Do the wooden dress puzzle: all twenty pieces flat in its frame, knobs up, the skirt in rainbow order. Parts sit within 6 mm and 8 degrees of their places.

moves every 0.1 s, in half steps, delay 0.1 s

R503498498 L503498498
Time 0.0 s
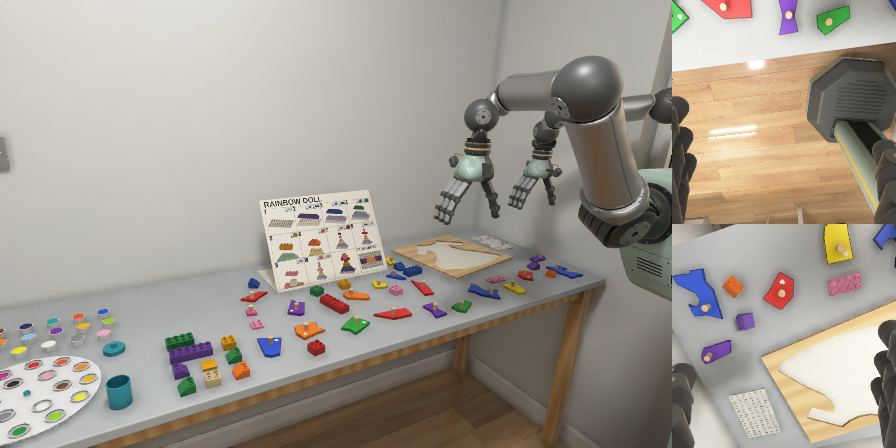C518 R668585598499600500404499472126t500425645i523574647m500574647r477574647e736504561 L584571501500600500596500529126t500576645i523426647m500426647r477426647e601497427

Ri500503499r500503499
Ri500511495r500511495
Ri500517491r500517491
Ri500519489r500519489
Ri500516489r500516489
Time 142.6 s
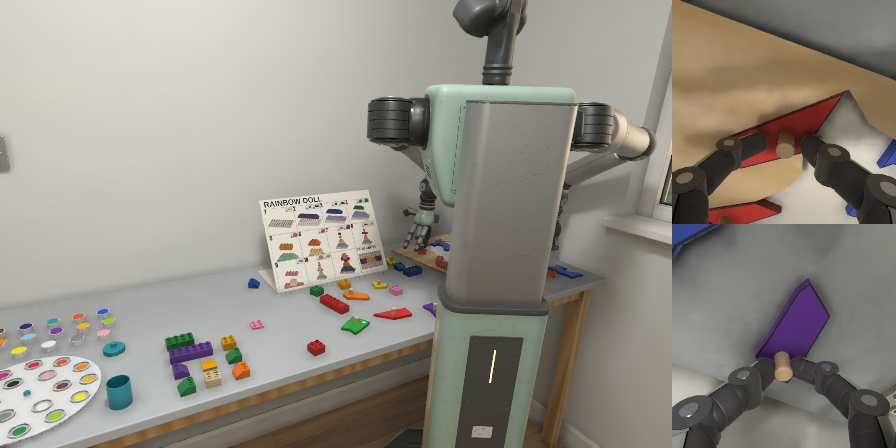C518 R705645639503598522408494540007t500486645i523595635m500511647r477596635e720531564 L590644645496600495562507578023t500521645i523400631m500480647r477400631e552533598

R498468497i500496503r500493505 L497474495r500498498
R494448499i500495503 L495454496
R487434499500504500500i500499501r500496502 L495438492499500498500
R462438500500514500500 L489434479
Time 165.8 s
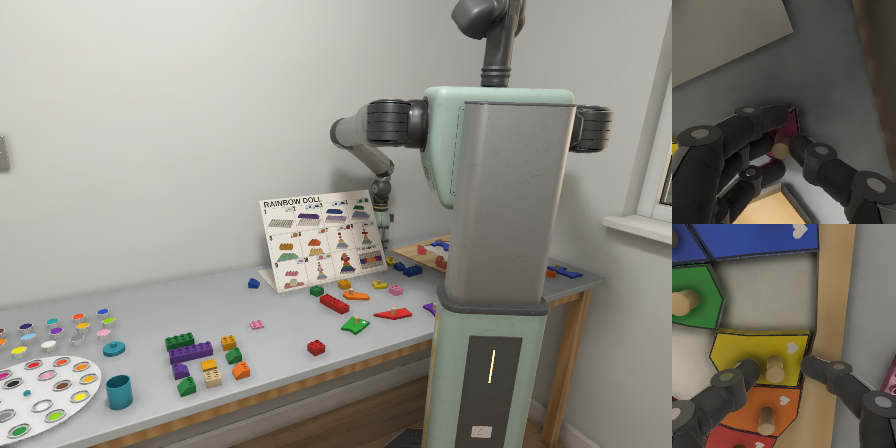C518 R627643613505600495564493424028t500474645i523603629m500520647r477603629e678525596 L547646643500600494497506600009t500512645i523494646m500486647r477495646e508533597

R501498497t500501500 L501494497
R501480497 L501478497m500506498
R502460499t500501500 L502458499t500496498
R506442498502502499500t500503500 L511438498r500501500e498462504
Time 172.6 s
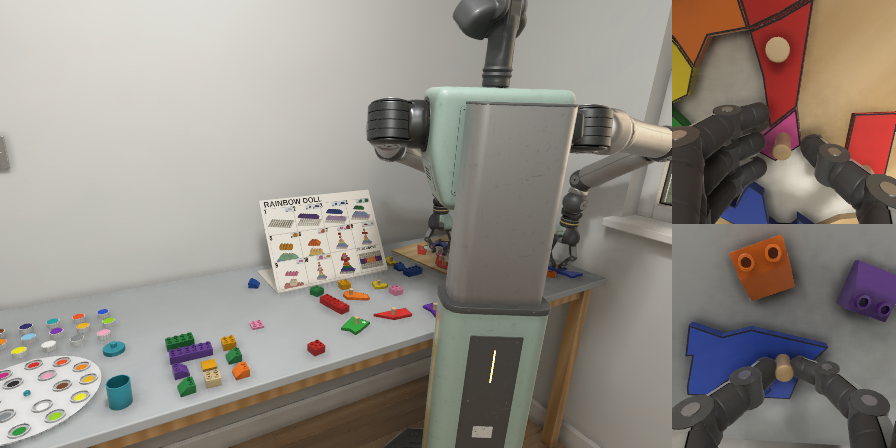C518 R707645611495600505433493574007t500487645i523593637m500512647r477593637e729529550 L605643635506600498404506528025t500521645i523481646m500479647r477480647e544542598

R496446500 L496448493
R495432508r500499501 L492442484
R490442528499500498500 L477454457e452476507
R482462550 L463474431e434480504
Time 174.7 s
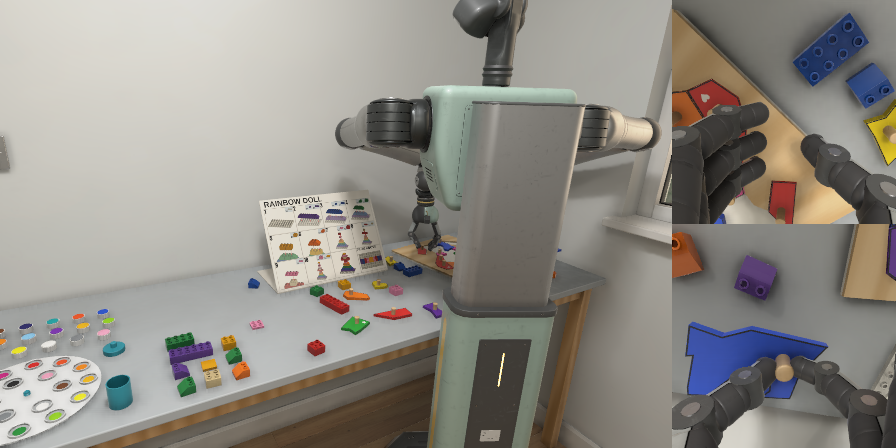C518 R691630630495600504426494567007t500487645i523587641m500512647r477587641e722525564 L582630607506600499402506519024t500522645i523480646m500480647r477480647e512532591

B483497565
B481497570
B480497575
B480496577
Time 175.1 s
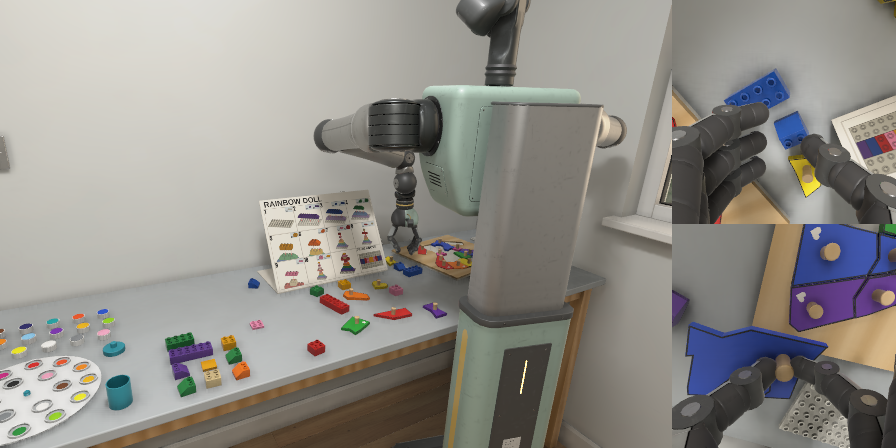C518 R664629640495600503414494551007t500487645i523588641m500512647r477587641e708525580 L561630595506600500400506499024t500522645i523480646m500480647r477480647e497532567

B480496579
B480496577
B481497574
B482497571
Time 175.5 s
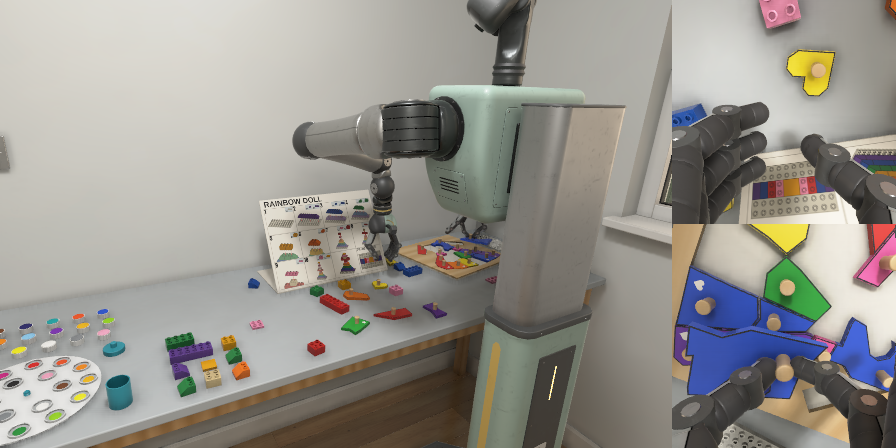C518 R631629644494600502405494530007t500487645i523588641m500512647r477587641e687525596 L541630576506600502403506476024t500522645i523480646m500480647r477480647e485532534

B483497564
B485497557
B487498548
B490499537
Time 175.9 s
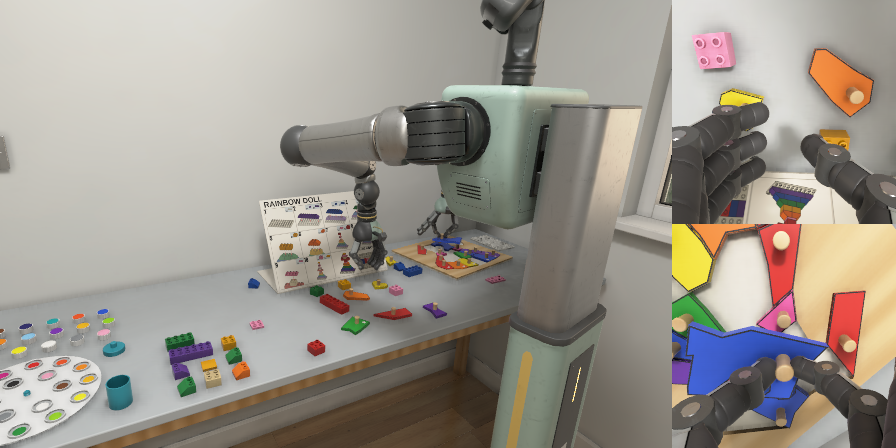C518 R604629641494600501401494511007t500487645i523588641m500512647r477587641e667525605 L528629558506600503409506458024t500522645i523480646m500480647r477480647e481532505

B493499527
B496499516
hold
hold
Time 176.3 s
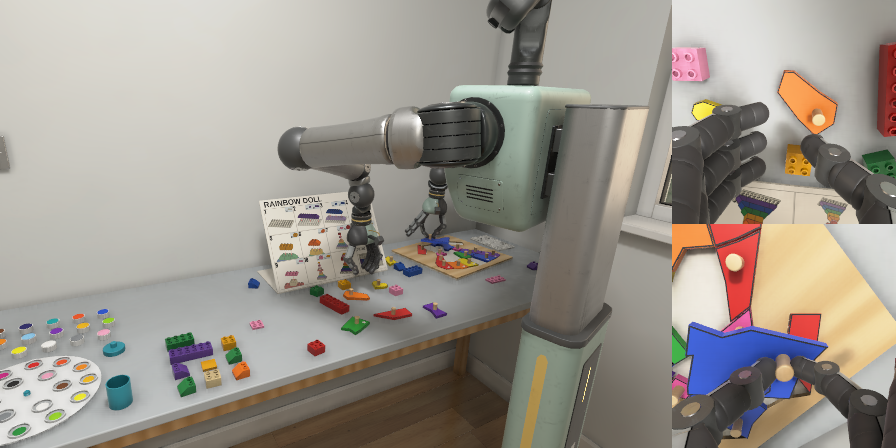C518 R594629639494600500400494505007t500487645i523588641m500512647r477587641e658525608 L524630551505600503413506452024t500522645i523480646m500480647r477480647e481532492

hold
hold
hold
R503498515500516500500
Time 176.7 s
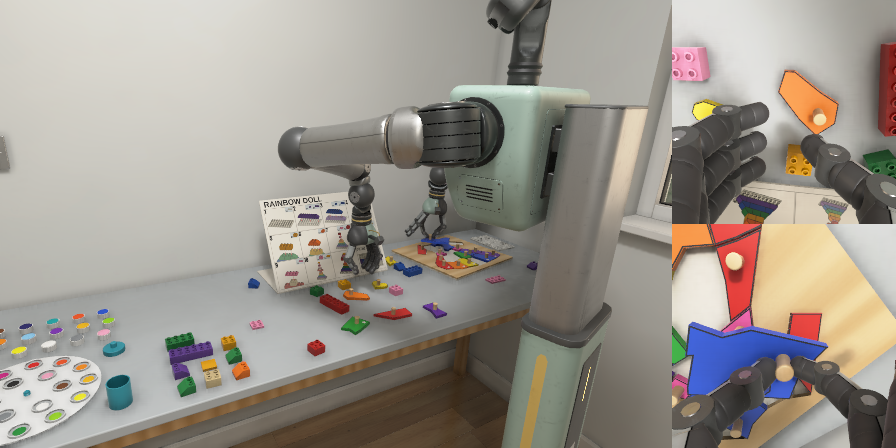C518 R594630639494600500400494505007t500487645i523588641m500512647r477587641e658525608 L525630551505600503413506452024t500522645i523480646m500480647r477480647e481532492

R504500536500534500500
R504504547500552500500
R504506550501564502500
R505510552501568502500
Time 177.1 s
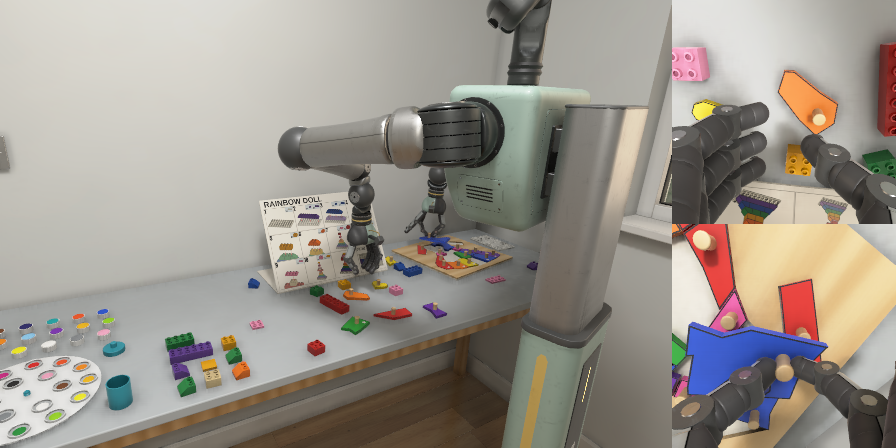C518 R595630647494600501406494533007t500487645i523588641m500512647r477587641e655526609 L525630551505600503413506452024t500522645i523480646m500480647r477480647e481532492

R505518549501564502500
R503530531501542502500
R502536511500518500500
R500526500
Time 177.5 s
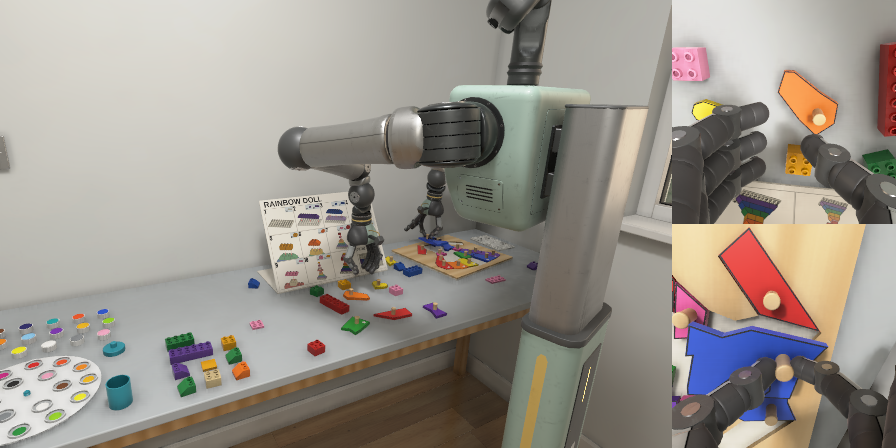C518 R596636656494600503426493566007t500487645i523588641m500512647r477587641e651530609 L525630551505600503413506452024t500522645i523480646m500480647r477480647e481532492

R501512497
R501502497503500501500
hold
R500498496
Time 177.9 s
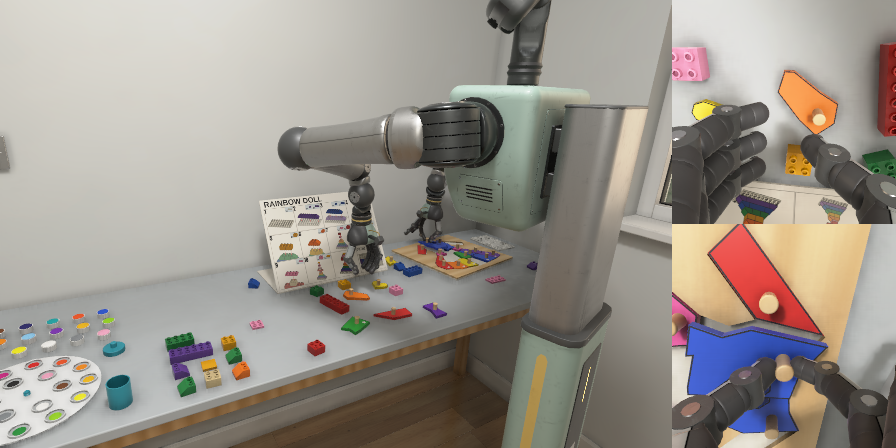C518 R596639657494600504426493567007t500487645i523588641m500512647r477587641e649532609 L525629551505600503413506452024t500522645i523480646m500480647r477480647e481532492

hold
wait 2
R499500498
R499504498
R499506498
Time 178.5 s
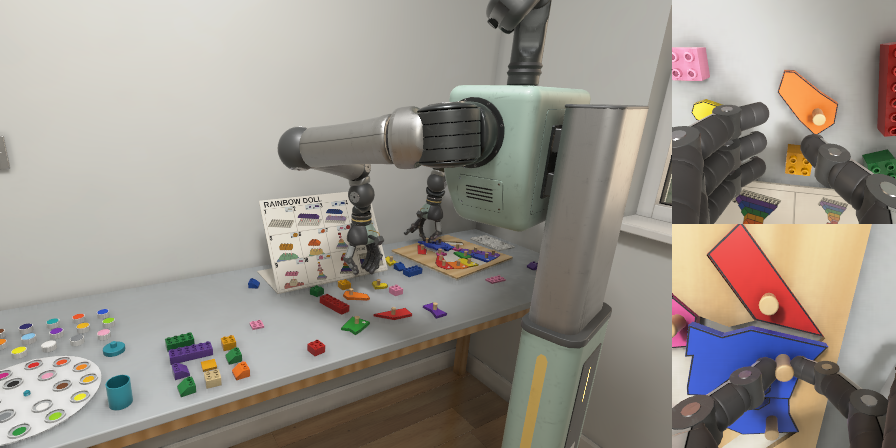C518 R596640656494600504426493567007t500487645i523588641m500512647r477587641e649532609 L525629551505600503413506452024t500522645i523480646m500480647r477480647e481532492

R501504497
R501502497
R501502497
R501504497
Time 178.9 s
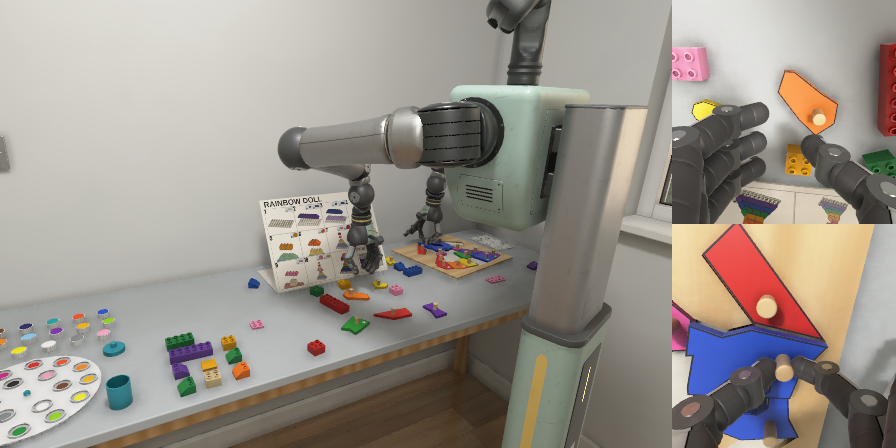C518 R596641657494600504426493567007t500487645i523588641m500512647r477587641e649533609 L525630551505600503413506452024t500522645i523480646m500480647r477480647e481532492

R501504497
R500504496
R498504497
R499502498
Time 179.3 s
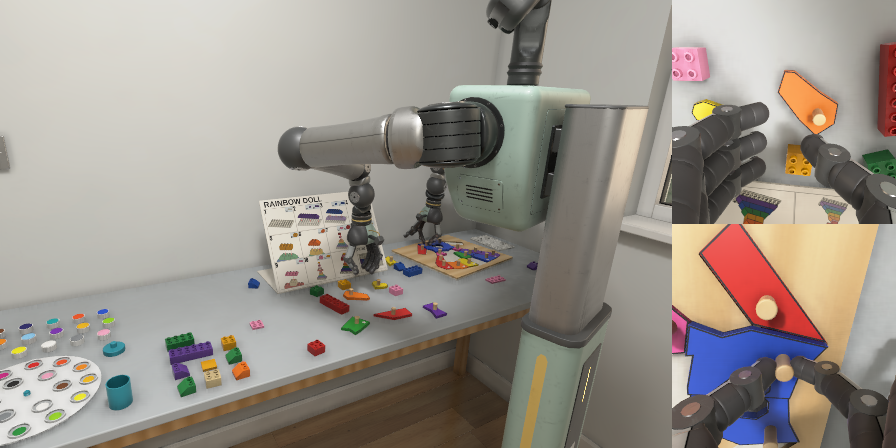C518 R596643657494600504426493567007t500487645i523588640m500512647r477587641e648534609 L525630551505600503413506452024t500522645i523480646m500480647r477480647e481532492

hold
hold
Rt500505499m500492497r500503498
Rt500502500i500501500m500497499r500501499
R501498497500502500500t500499500m500501500r500501500
